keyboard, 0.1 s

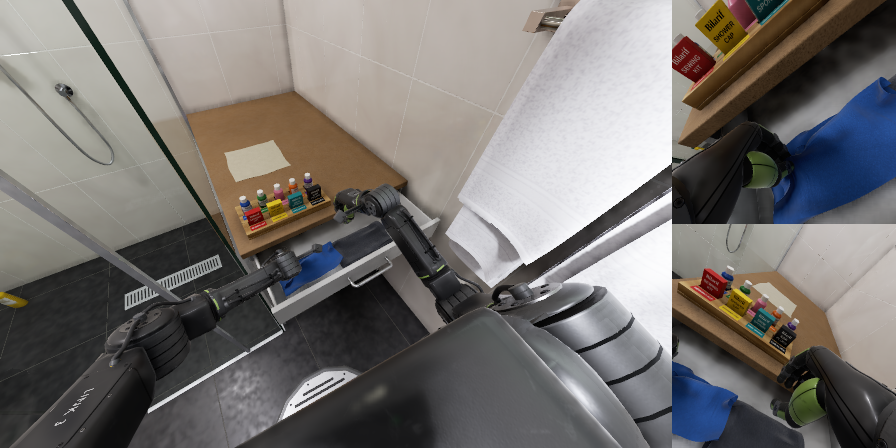R 23 543 487, -10 98 14, -50 -17 85, 23, tips 15 28 124, 21 66 125, 4 66 125, -13 66 122, -27 68 109. L -162 721 381, 6 100 -4, 55 -7 -84, 0, tips 19 -47 123, 21 -61 125, 5 -50 127, -13 -50 122, -28 -52 109. Base. Head -25 50. Camera 1439, 0 77 64, 100 0 0

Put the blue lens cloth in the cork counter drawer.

R> x1 L> s1
